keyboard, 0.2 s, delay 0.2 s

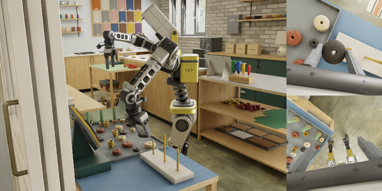R -230 235 1892, 0 100 0, 19 0 98, 110. L -9 470 1239, 31 91 28, 66 1 -75, 56. Base. Camera 1417, -1 23 97, 100 3 0

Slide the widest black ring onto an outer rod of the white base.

L> d2 f3 s13 x5
